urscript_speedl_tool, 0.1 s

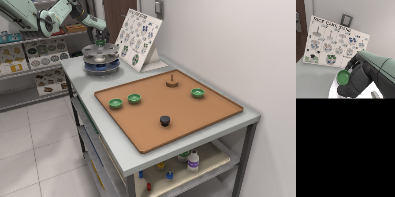R -277 402 1318, -2 97 26, 99 -1 11, 36, tips 19 18 149, 20 91 150, 8 54 76, -14 51 67. Base. Camera 562, -2 51 86, 100 3 0

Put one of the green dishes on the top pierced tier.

speedl(in_tool([0.027, 0.001, -0.096, 0.00, 0.00, 0.00]), a=5)
rq_move(158)
set_thumb([0.000, -0.041, 0.000])
set_index([-0.009, 0.050, 0.000])
set_middle([0.000, -0.002, 0.053])
set_ring([0.000, -0.020, 0.051])
set_base([0.000, 0.000, 0.00])
